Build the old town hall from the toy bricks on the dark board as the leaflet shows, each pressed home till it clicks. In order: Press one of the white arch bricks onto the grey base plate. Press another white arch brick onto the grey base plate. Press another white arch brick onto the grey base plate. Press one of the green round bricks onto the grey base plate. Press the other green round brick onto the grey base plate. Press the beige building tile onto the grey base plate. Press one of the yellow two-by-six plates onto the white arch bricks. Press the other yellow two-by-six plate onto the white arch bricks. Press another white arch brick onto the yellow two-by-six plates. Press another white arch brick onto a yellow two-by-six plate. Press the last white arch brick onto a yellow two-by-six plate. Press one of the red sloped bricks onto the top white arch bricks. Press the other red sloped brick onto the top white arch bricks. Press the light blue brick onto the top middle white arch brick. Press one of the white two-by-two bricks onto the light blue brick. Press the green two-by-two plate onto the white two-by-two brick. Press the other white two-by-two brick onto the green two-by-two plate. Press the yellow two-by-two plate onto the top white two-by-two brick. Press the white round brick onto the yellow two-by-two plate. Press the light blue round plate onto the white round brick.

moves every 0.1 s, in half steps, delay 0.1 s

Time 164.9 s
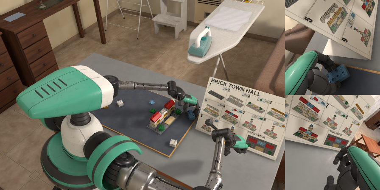C540 R580761453500600500588500547019t517523606i517570608m506543574r490540566l479539560e525708363 L543777540500600501402500482028t515475625i524432626m507432626r490460566l478461559e436713530

Lt501483495i499504498m499506496r500500497l501499497
Lt502479494i499506498m499508497
L498496499i499508498m500509497r500500497l501500497
L494482498500504500500i499509498m500510497r500500497
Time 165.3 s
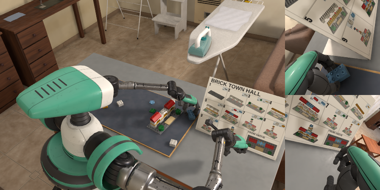C540 R580761453500600500588500547019t517523606i517570608m506543574r490540566l479539560e525708363 L543777540500600501402500482027t515473624i523431625m506432625r490460564l479460557e436713530

L485466500500510500500l500500498
L465448500500524500500r500500497l500500498
L442438497500538500500e438476552
L425432498498548499500r500499497l500499498e427476553
